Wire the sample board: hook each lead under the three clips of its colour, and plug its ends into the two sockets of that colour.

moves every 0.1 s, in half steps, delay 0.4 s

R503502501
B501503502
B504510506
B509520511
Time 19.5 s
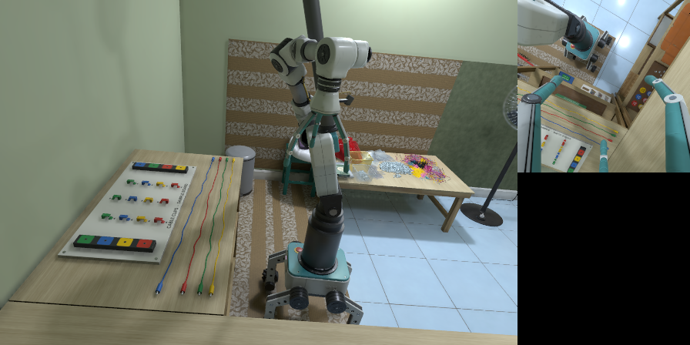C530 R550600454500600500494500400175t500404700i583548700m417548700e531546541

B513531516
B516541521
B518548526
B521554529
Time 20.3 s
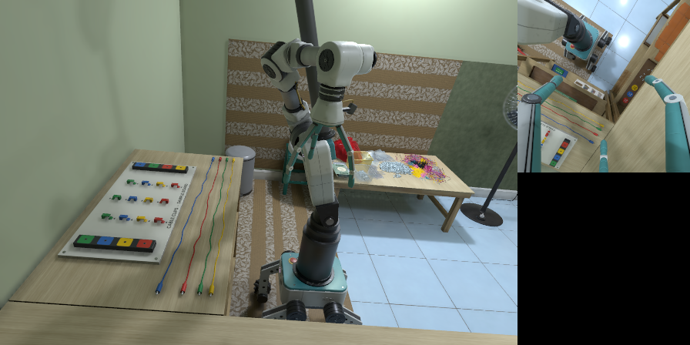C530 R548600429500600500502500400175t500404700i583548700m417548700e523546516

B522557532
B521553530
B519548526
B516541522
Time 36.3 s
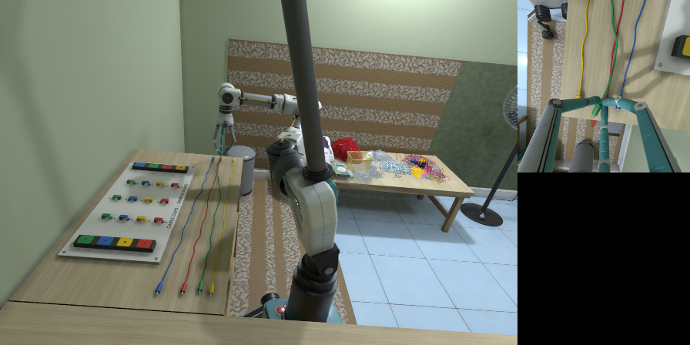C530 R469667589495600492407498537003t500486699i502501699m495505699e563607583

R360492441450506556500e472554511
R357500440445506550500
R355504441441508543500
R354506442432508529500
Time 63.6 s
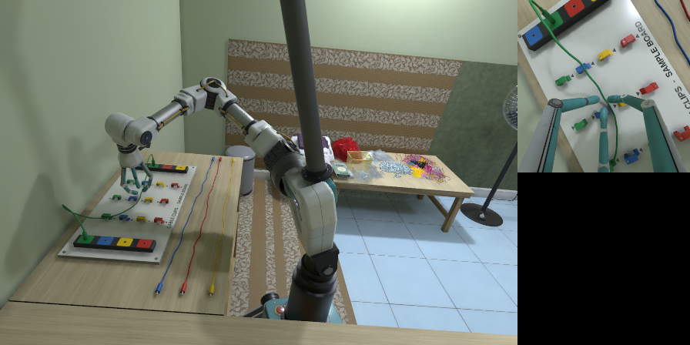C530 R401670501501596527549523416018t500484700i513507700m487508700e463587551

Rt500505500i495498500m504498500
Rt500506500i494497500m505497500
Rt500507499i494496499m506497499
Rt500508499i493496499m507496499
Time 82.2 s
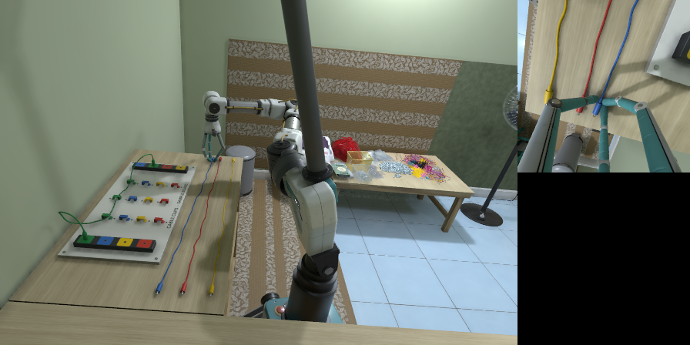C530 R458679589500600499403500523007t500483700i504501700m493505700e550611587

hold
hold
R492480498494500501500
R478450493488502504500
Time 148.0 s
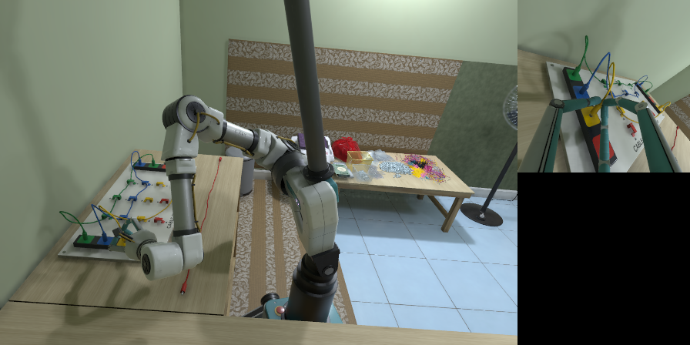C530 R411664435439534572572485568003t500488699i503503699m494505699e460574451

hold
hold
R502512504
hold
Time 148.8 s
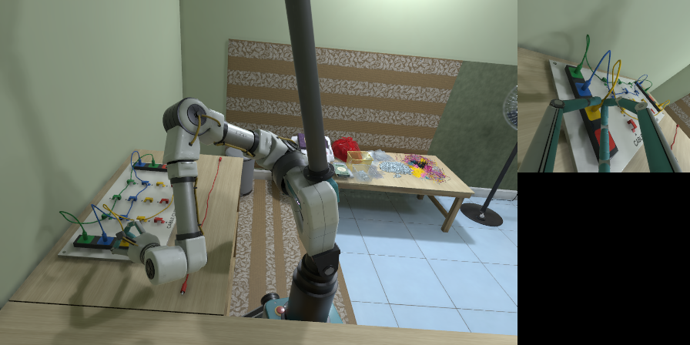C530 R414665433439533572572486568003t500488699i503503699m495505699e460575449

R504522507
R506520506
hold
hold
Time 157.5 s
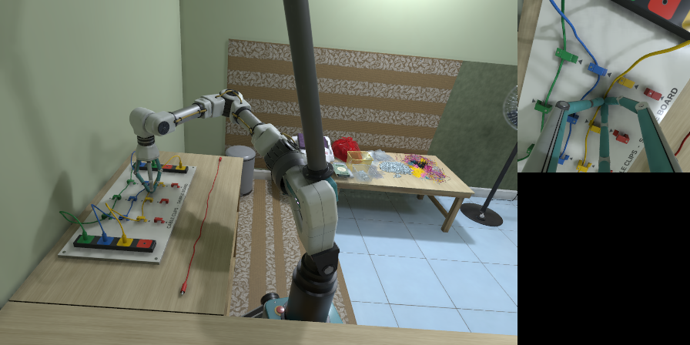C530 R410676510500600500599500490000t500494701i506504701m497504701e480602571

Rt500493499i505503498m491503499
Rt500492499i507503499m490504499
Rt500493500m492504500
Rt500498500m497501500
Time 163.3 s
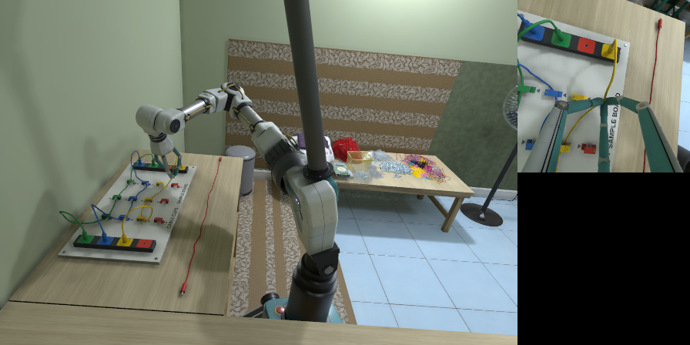C530 R428664523512594533595499468000t500493700i506504700m496503700e481596570

R499514528474462502500
R499514528474462502500
R499514528474462502500
R498520526477462503500
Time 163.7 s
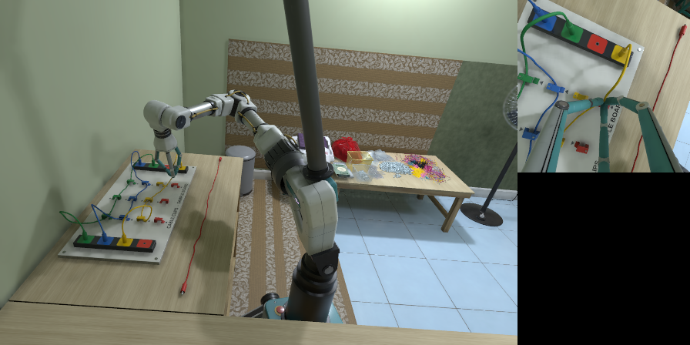C530 R427666526506597523599497487000t500493700i506504700m496503700e488604577

R497526524480466501500
R496538518485476501500
R492548511
R480540506496498500500
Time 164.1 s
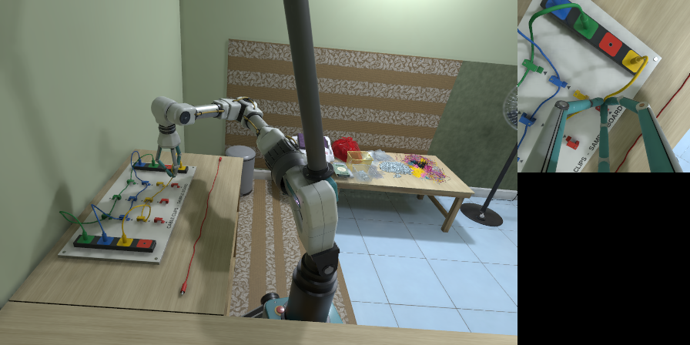C530 R426668529501600510600498509000t500493700i506504700m496503700e496612582

R466524504498506501500
R454510502500510500500
R446506501501512502500
R445504502501512502500
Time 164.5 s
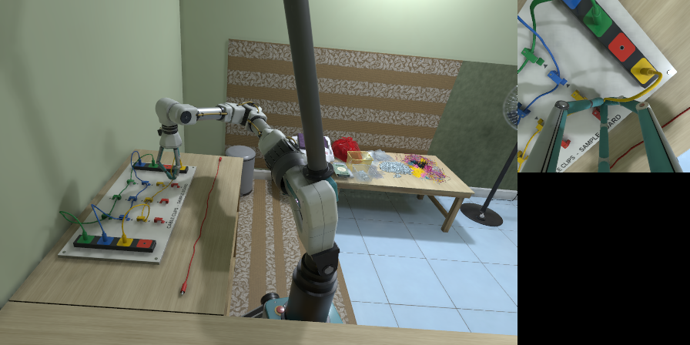C530 R426673531500600500597500524000t500493700i506504700m496503700e501617584

R443504503501512502500
R445502502500512500500
R450502504500512500500t500511496
R463502504t500507497i491494496m507495497
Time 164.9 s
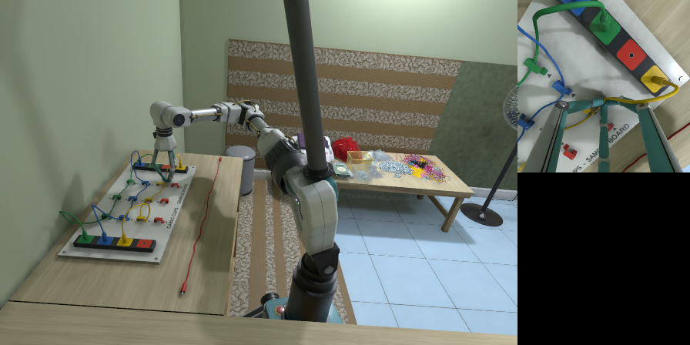C530 R419676532500600500598500520000t500493700i506504700m496503700e497615582

Rt500499499i500499498m498500499
Rt500493499i506502499m492504500
Rt500492500i507503499m491504500
Rt500493500i507502500m490504501
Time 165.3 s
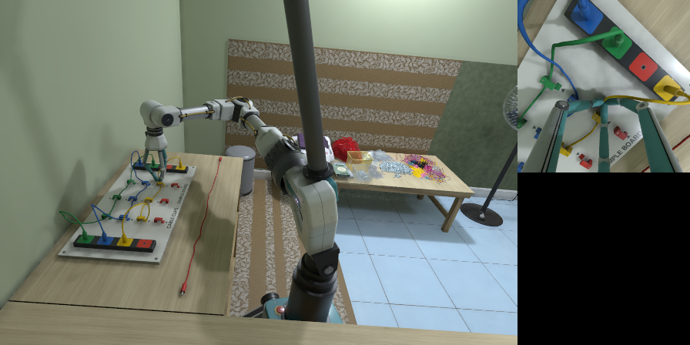C530 R410676532501600500599499513000t500493700i506505700m496503700e490610579

Rt500498500i505502500m491503501
Ri504501501m492503502
R503498501t500497500i506502500m489504501
R507484501t500496500i508503500m488504501
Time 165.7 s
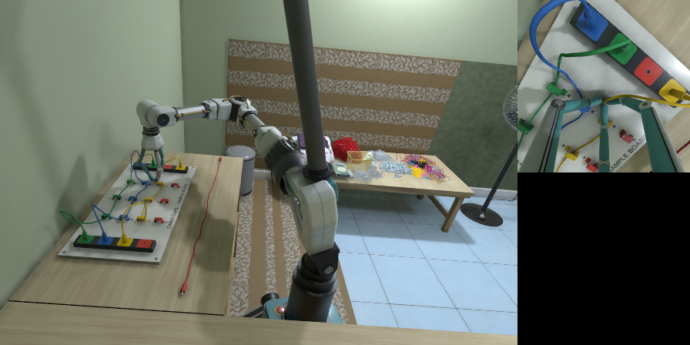C530 R407676532500600500599500511010t500487699i510506699m493505698e489610578

R514462501i507503500m488504501
R517438502m495502501
R517418502m501500500
R514402501i499500500m505498500e495468491
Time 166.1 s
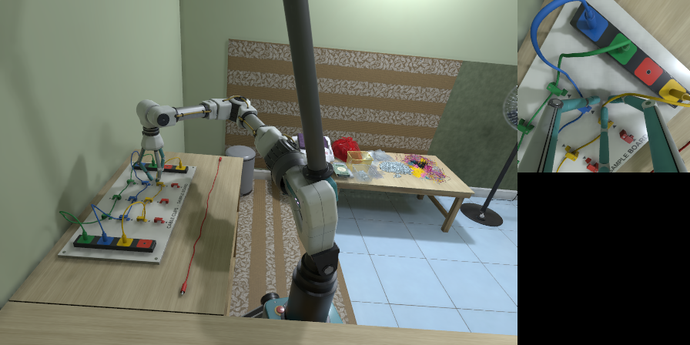C530 R407676532500600500599500511019t500484699i514509699m488508699e489610578

R509398495t500502500m502499500e485458485
R488416465500506500500t500505500i496498500m504498500e463446470
R467444429500510500500m504498500e440434450
R448474401500514500500i496498500m505498500
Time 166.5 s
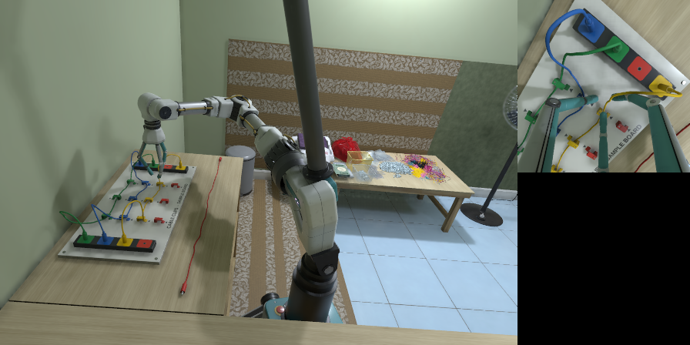C530 R409667532500600500599500511032t500481699i521511699m478512700e490609578

R441488389499516498500i496498500m504498500
R446496398500516500500i496498500
R454498413498514501500t500503499i497498499m504498499
R471500445t500507498i492496497m509495497
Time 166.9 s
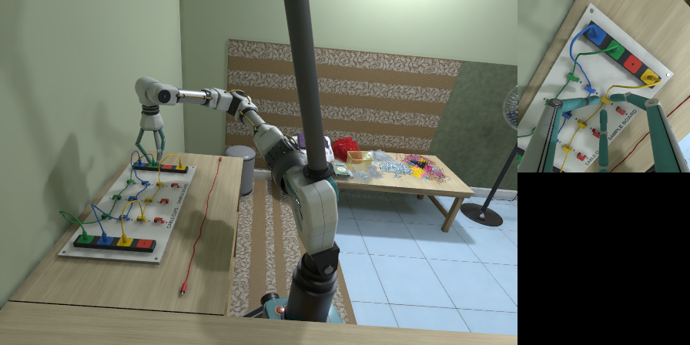C530 R408653527499600500600501509023t500485699i517510699m483509699e486602575

R485500472t500499500i499500500m500500501
Rm497501501
hold
hold
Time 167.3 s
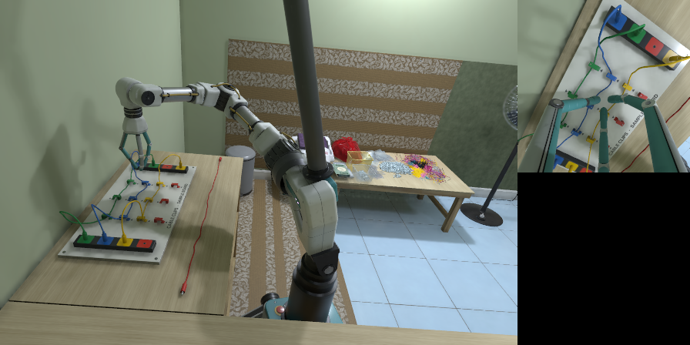C530 R399651510500600501600500500016t500487699i513508699m487507699e474593564

hold
R515502515499516503500t500496500i504502500m497502500
R528504528498534508500e527508526
R545504546496554514500e552516547
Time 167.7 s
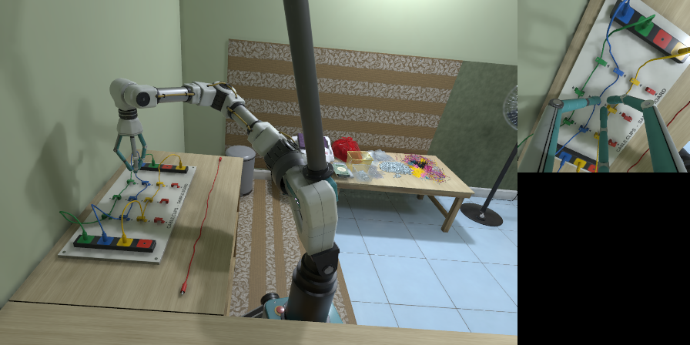C530 R397651506500600500600500499015t500486699i512507699m488507699e472592562

R558504558495570516500m499501500
R565504563493578517500
R568506564494584519500
R569506565494586519500
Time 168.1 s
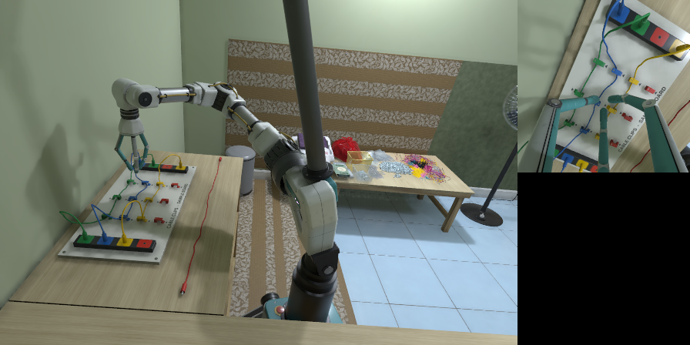C530 R399651508498600500600502491022t500483699i515509699m485508699e474593564

R569506565493586517500
R567506566492586515500
R567506566493588513500
R567506566492588511500
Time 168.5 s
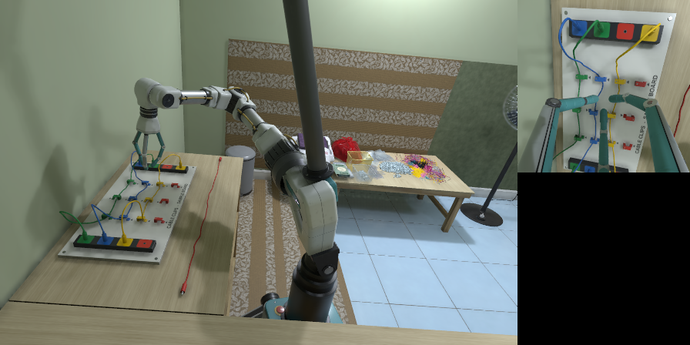C530 R407651517488599500587510452024t500482699i516509699m484509699e487601575

R564504566491588509500
R564506566492588506500
R562506567491588505500e543532513
R563506568490588503500e543526513
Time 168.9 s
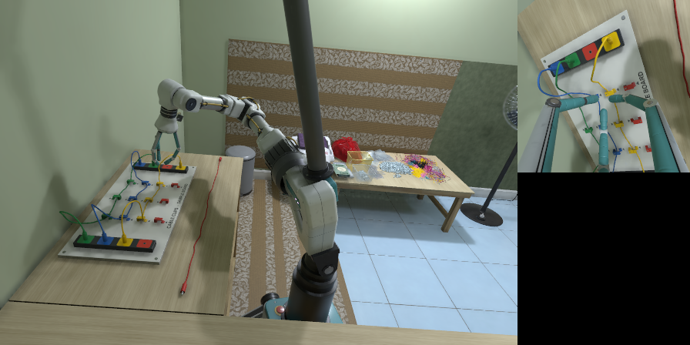C530 R418652528479598504554515417024t500482699i516509699m484509699e499613583

R563504568489588501500e543520513
R562506567488586499500e541514510
R559506564488584499500
R560506566487584498500
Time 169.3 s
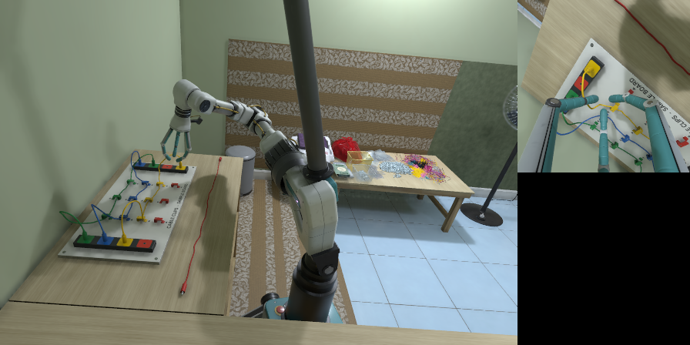C530 R428652538478597510507512401024t500482699i516509699m484509699e508622586

R561504567487586498500
R560506570486586496500e570470508
R562506569485586497500e575464505
R563504571485586497500e579462503
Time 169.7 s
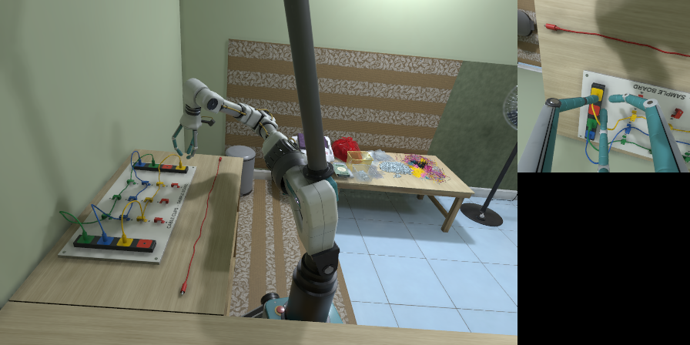C530 R438653549483598514460506408024t500482699i516509699m484509699e517626588

R563504571485588497500e586456500
R563504571485588497500e590446495
R563506573485588497500e594432489
R563518571485584497500e596420481
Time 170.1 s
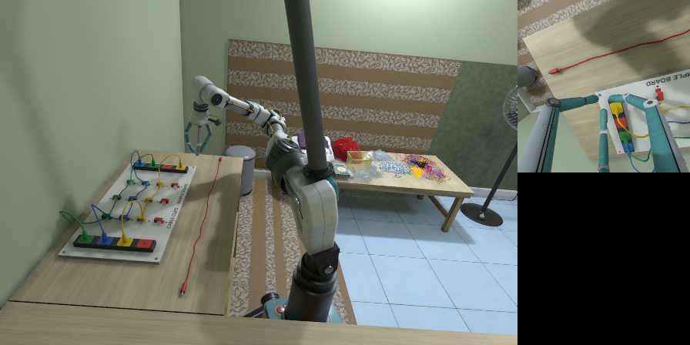C530 R448654560491599512422501437024t500482699i516509699m484509699e529624589

R559536568486580496500e597410474
R545558551490560498500e576426473
R526576532496536500500e549456481
R510566515498516501500
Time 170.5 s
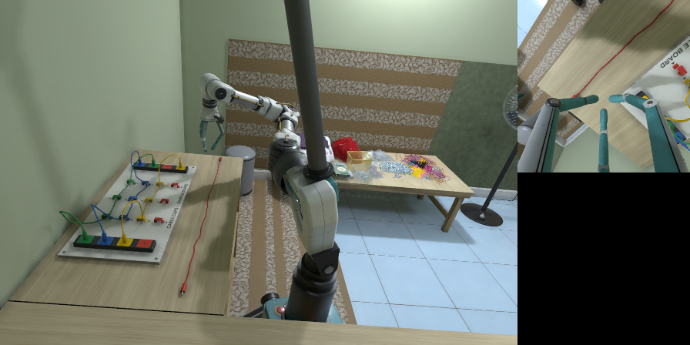C530 R459654570497600506402499482024t500482699i516509699m484509699e544616589

R504544507
hold
hold
hold
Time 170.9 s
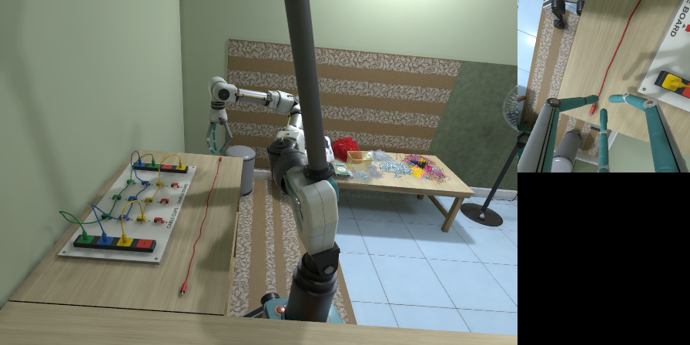C530 R466662579500600500402500518024t500482699i516509699m484509699e557605585

hold
R502512521
R504522541
R503538562
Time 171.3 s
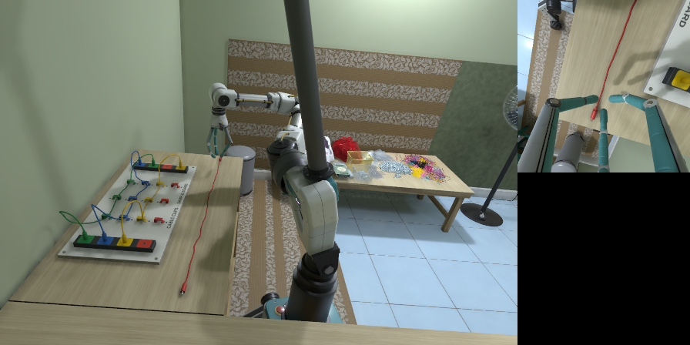C530 R467667579500600500402500521024t500482699i516509699m484509699e558604584

R504548568497498499500
R501552554
R502550533e501508502
R501542515
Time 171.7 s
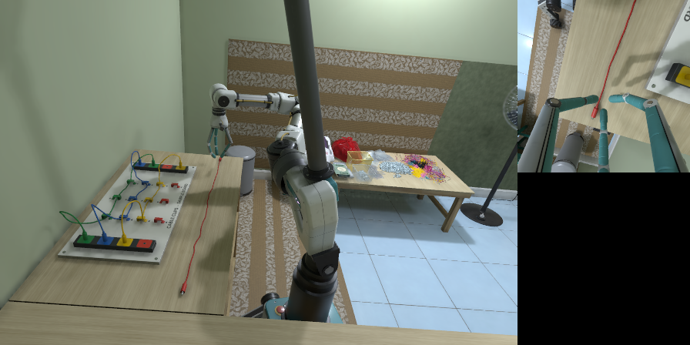C530 R467669583500600500402500521024t500482699i516509699m484509699e559604584

R501532506
hold
R501512502
hold
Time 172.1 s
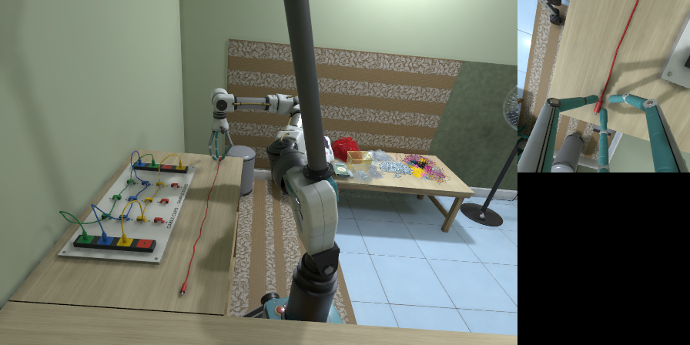C530 R467676590501600499402501520024t500482699i516509699m484509699e559604584

Rt500502500i499499500m502499500
Rt500504500i497498500m504498500
hold
Rt500500501i497498500m504498500
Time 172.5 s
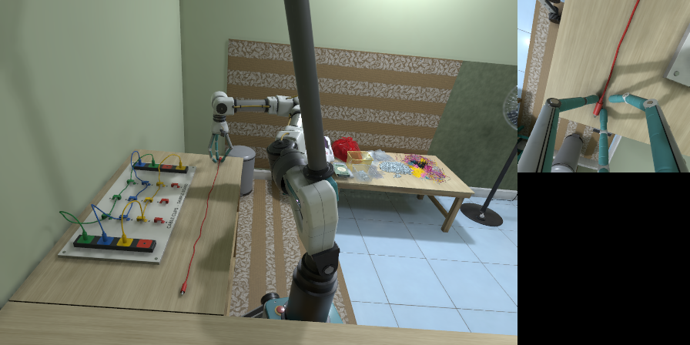C530 R467679591500600499402500520024t500482699i516509699m484509699e559605585

Rt500498500i497498500m504497500
Ri497498500
Ri497498501m504497500
Ri497498500m504497500
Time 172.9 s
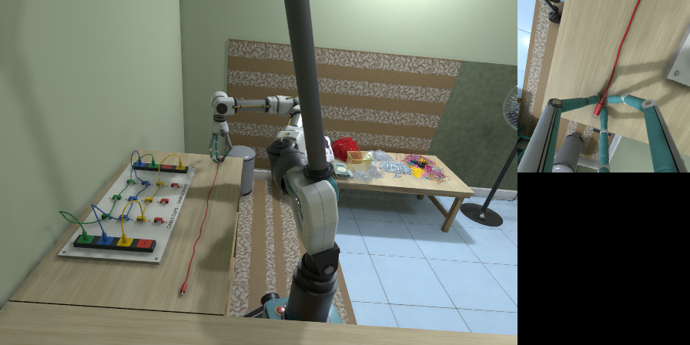C530 R467679591500600499402500520018t500485699i513507699m486509699e559605585

Ri496498500
Ri496498500m504497500
Ri496498500m504497500
Ri496498500m504497500
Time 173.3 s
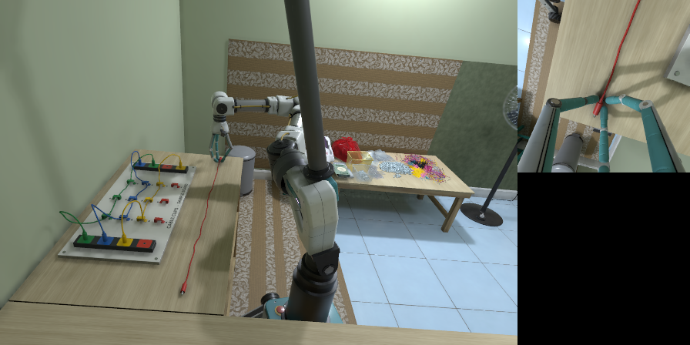C530 R467679591500600499402500520014t500482699i509505699m490507699e559605585

Ri497498500m504497500
Rm504497500
Rt500503499i496498498m504497498
Rt500507498i491496496m509494496
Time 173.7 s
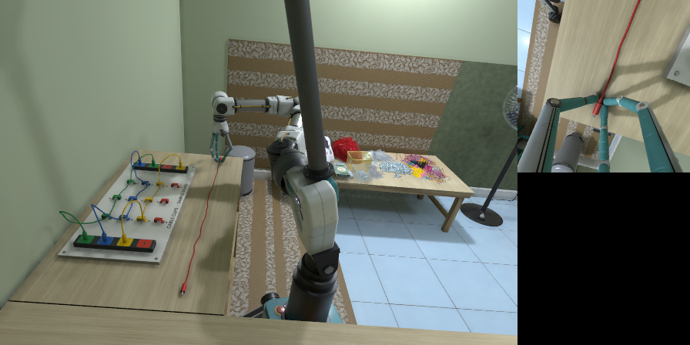C530 R467679591500600499402500520009t500482699i505503699m493505700e559605585

Rt500511496i486493493m514491493
hold
hold
hold
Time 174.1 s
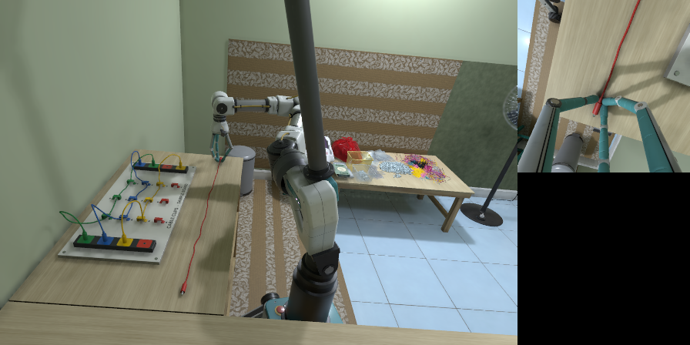C530 R467679591500600499402500520006t500482699i503501699m494504700e559605585

R492476498495502503500
R483446493488504504500
R470406486480506509500t500507498i490495495m511493495e479508507
R457382480472508511500t500505499i492496497m509494496e465512512
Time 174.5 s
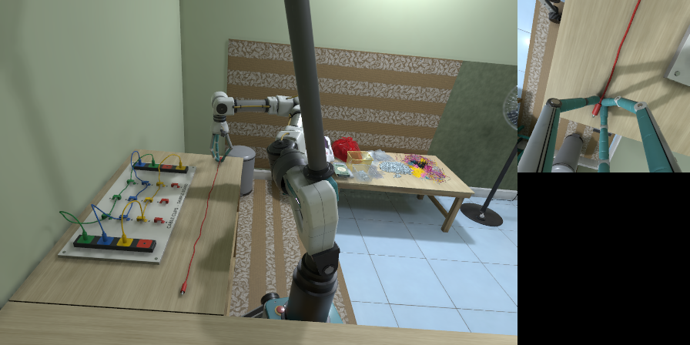C530 R467679591500600499402500520003t500485698i502500698m495504699e559605585

R437380467457510514500e447518515
R417396458444514518500e434524517
R399428447433516522500t500507498i491496496m510494496
R389458441425518526500t500506498m509494496
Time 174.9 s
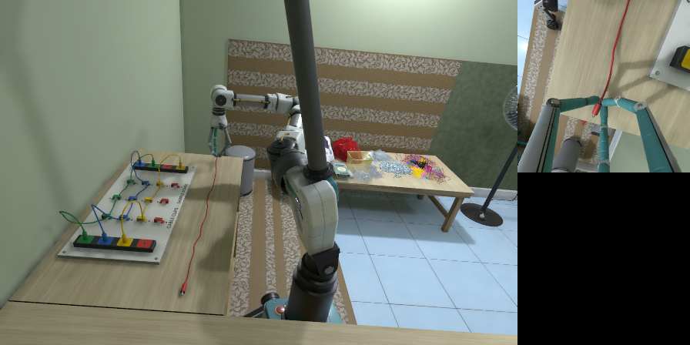C530 R464669589497600492402499522004t500485698i502500698m494504699e557605585

R383482437422520528500t500507498m510494496
R382496436420520529500t500508498i489495495m511493495
R379504435419522527500t500509498i488495495m513492495
R381508434422522528500t500509497i487494494m514491494
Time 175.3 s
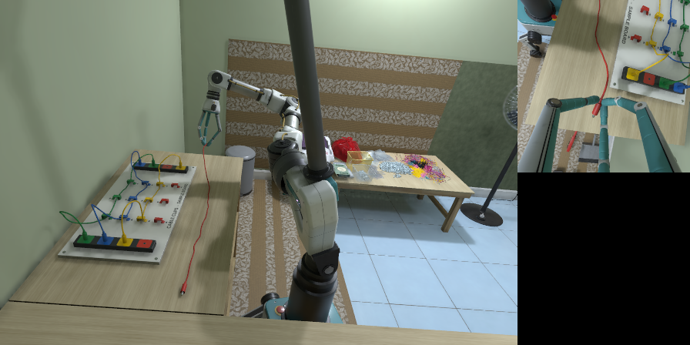C530 R449653579486592464405497530004t500484699i502500699m495504699e548609587

R388518437427520525500
R402530443435518523500
R430546462452514516500
R460556480472510511500e478522501
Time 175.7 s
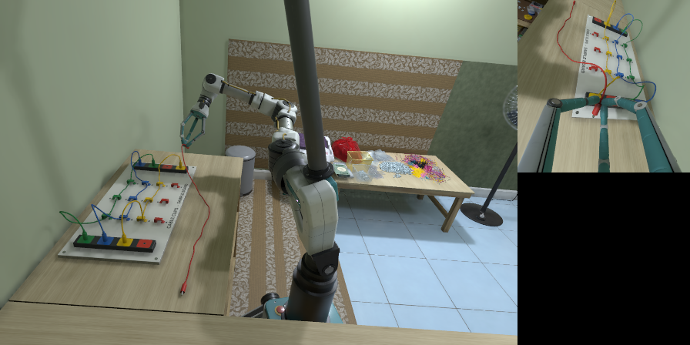C530 R429650566468565430409500541003t500485699i502500699m495504699e539614589

R483560493t500507498i490495496m511493495e487518500
R496558497t500505499i492497497m509494496e496518500
R500542500
hold
